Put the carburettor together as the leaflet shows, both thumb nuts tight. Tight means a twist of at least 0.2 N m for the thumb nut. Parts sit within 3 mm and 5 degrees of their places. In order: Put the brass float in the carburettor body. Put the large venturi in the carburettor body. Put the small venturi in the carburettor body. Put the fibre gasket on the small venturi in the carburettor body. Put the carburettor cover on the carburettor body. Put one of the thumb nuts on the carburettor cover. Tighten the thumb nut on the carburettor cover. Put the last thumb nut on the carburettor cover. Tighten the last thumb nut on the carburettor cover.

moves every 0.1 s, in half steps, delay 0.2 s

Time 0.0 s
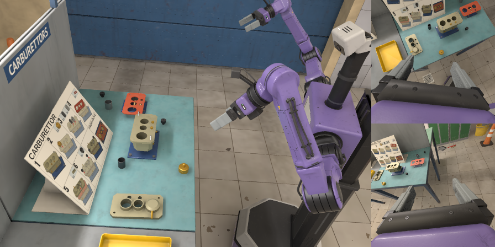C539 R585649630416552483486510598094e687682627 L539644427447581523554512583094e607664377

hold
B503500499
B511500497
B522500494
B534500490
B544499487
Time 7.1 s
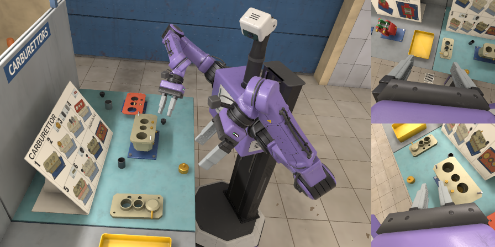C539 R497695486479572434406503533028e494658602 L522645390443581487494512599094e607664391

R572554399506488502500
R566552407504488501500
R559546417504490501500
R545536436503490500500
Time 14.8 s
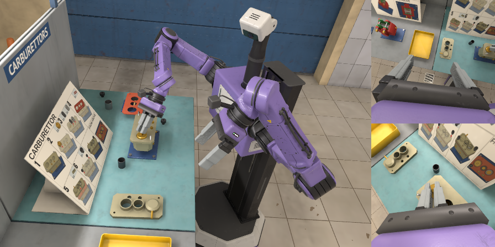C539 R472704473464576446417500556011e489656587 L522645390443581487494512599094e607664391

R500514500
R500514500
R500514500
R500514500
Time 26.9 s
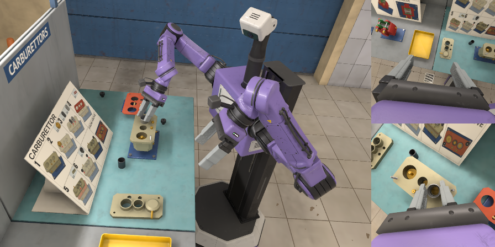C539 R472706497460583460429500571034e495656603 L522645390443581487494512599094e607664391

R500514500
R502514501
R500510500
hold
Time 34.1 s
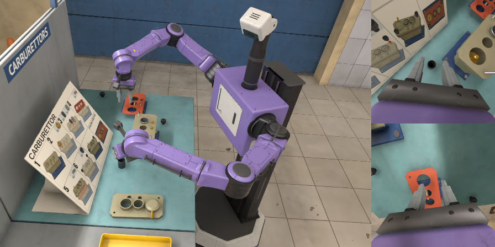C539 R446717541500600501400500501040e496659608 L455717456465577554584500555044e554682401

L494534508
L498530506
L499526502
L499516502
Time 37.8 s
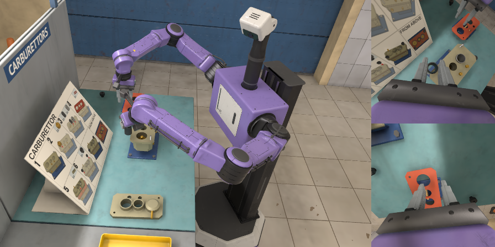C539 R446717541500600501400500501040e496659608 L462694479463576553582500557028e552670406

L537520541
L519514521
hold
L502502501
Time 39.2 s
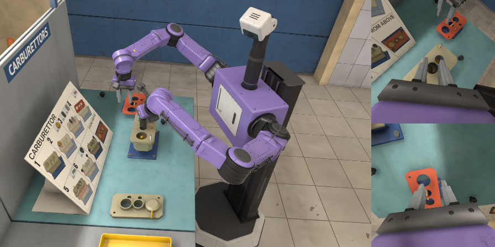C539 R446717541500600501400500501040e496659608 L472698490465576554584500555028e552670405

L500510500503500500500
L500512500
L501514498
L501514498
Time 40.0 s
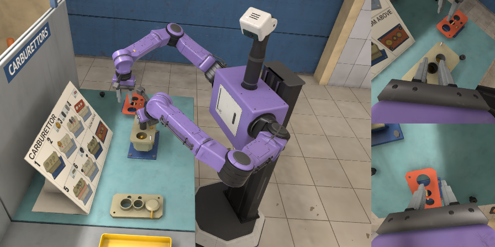C539 R446717541500600501400500501040e496659608 L472702490465576555584499555028e552673404

L500514500
L500514500
L500514500
L500514500
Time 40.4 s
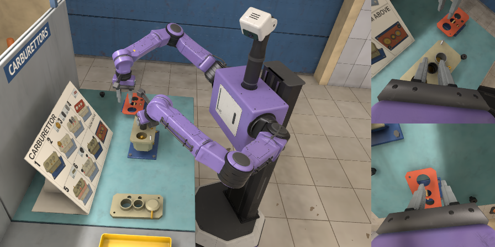C539 R446717541500600501400500501040e496659608 L472704490465576555584499555028e552674404

L500514500
L500512500
L501512498
L501512498
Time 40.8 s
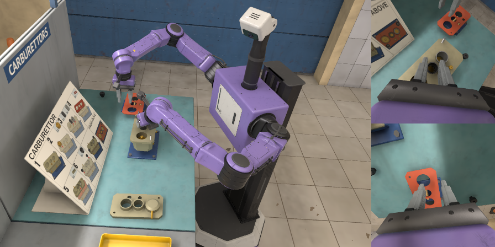C539 R446717541500600501400500501040e496659608 L472707490465576555584499555028e552675404

L502512501
hold
hold
L498500499500500500500
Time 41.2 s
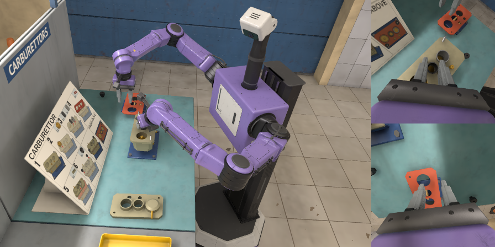C539 R446717541500600501400500501040e496659608 L472708490464575555584500555028e553675403

L500500500498500499500
hold
hold
hold
hold
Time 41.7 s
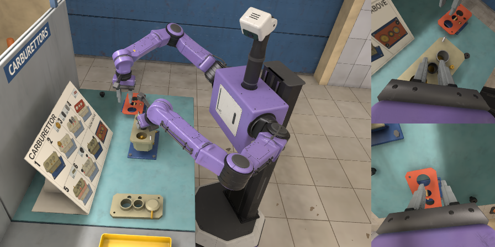C539 R446717541500600501400500501040e496659608 L472708490464576554584500555028e553675404

R500516500 L500500500501500498510
R501532498 L500500500501500498506
R500544500
R500542500497500500500 L502498501
R500538500 L502484501
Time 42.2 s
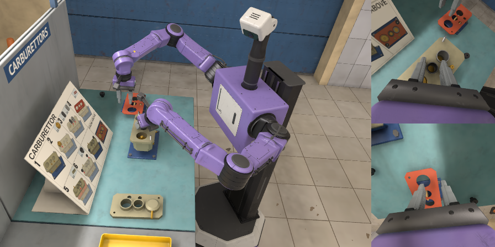C539 R446720541500600501400500501040e496660608 L472708490465576555584499555034e552675404

R503532500 L501468498
R500528500 L498454482500492500500
R500524500 L496456460500480500520
R500518500 L497468424498466499500
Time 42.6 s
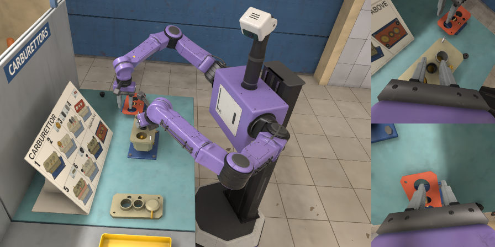C539 R446727541500600500400500501040e495663609 L472705490465576555584499555034e553673404

R501508498500500500479 L497482397498454499500
L500494375498446499500
L500502368498442499500
L504512366498442499500
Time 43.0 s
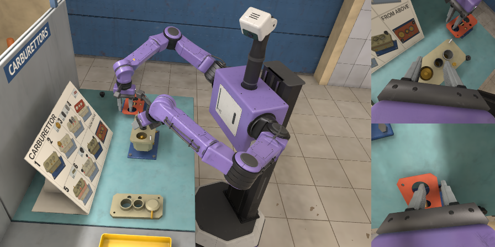C539 R446729541500600500400500501026e495663609 L471699477455576546570499571054e562670398

L506518367498444499500
R499500502500500500490 L510524368498444499500
L513528367498446499500
L516536369498446499500
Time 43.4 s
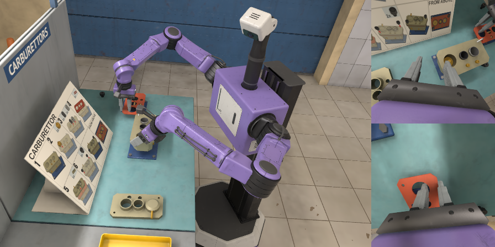C539 R446729541500600500400500501026e495663609 L472701454442577528543499590054e574671392

L520542372498446499500
L523548377498448499500
L525550381498448499500
L527548392498454499500
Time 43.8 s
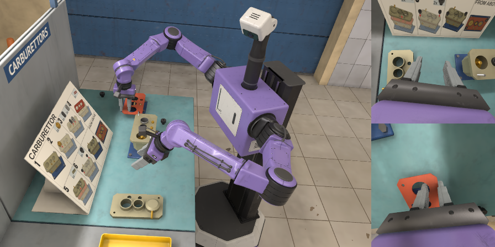C539 R446729541500600500400500501026e495664609 L474707432437577508512499599054e585674389

L525542405498458499500
L519532428498468499500
L511520449498478499500
L507510473500488500500
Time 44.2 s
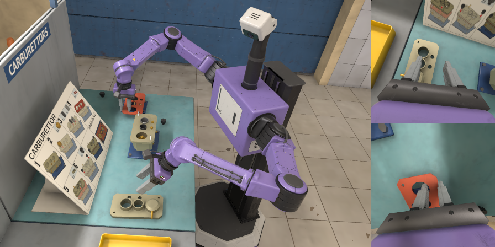C539 R446729541500600500400500501026e495664609 L479715413437577490484499599054e591677387

L504504488
hold
hold
hold
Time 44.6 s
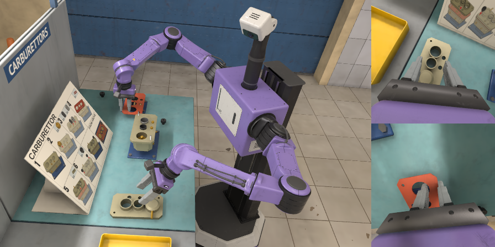C539 R446729541500600500400500501026e495664609 L480717408438577486477499597054e593678387

R501484498
R503466495
R512446484
R522434469
R536424449502498501500
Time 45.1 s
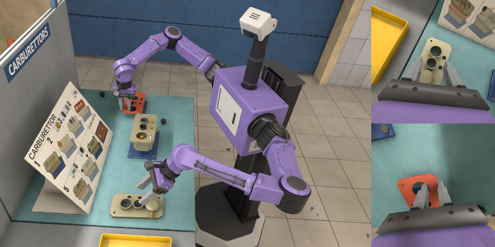C539 R446726541500600499400500501026e495662609 L480717408438577486477500597054e593678387

R549418434
R560422422501496498500
R566428414
R567440408
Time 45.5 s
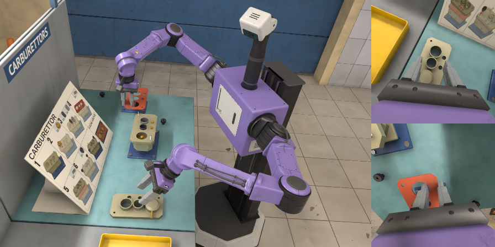C539 R452713532499600500400499500026e496655603 L480717408438577486477500597054e593678387

R568448404500498500500
R569456399
R568464396500500500500
R569474392498502499500
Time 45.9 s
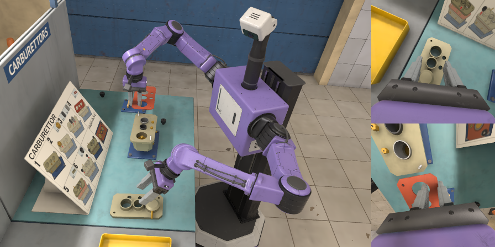C539 R464703516500600501400500499026e495648592 L480717408438577486477500597054e593678387

R566484392498504499500
R559498400
R548508411
R535516434
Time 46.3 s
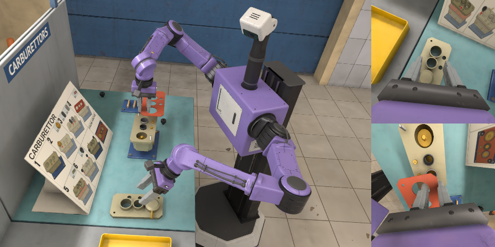C539 R476698498500600501400500500026e495645577 L480717408438577486477500597054e593678387

R522518455
R511514478
hold
R501502498
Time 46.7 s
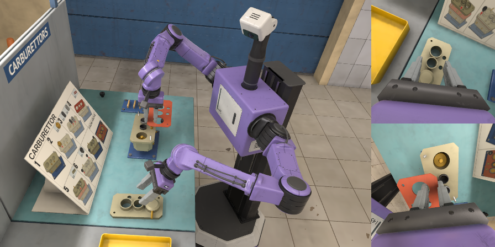C539 R482701486500600500400500500026e494646569 L480717408438577486477500597054e593678387

R500500500
hold
hold
hold
hold
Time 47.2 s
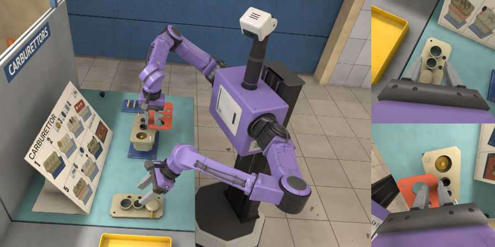C539 R482701486500600500400500500026e494646569 L480717408438577486477500597054e593678387

hold
R486500492
R469500481500502500500
R445500466
R432500457
R430502458
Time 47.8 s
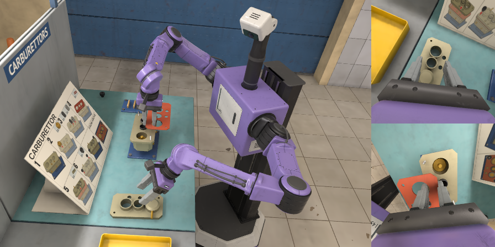C539 R478701483501600500400501501026e494647565 L480717408438577486477500597054e593678387

R439504462499502502500
R457510474
R476514485
R489514495
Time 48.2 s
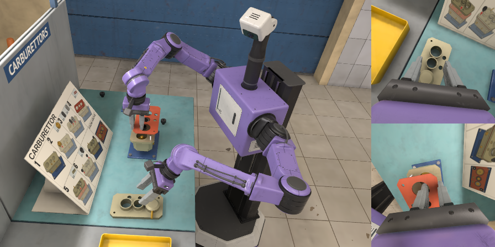C539 R467702476501600500400501502026e494650556 L480717408438577486477500597054e593678387

hold
hold
hold
hold
